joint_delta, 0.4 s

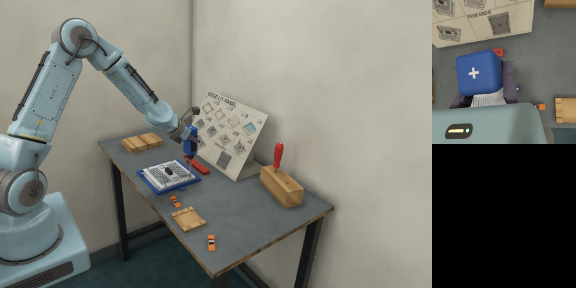R joints -33 33 -29 118 -17 -22 -138, 641 91 997, 76 5 -64, 6 -100 -1, 41. Torso joints 529. Base. Camera 71 -796 1481, 55 72 -43, 81 -59 4

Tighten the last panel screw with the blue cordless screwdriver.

R503497505497494510503491 B500500500
